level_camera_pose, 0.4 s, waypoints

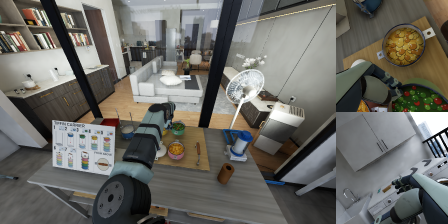R 533 359 -439, 70 6 71, 71 -10 -69, 81, tips 13 -10 103, 18 89 104, 3 90 105, -11 90 102. L 24 601 663, 54 82 20, 77 -57 30, 1, tips 12 -29 105, 20 -41 105, 5 -45 104, -9 -36 47. Base. Head 56 34. Camera 699, 0 56 83, 100 0 0
R633590140570506571571490431081t500500500i500500500m500500500r500500500 L506650416554582520577443530001t500500500i500500500m500500500r500500500 B500500500 E500500

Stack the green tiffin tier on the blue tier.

R633590140570506571571490430081 L488627412542582539557442558000t502486495i499502498m500504499r500499500
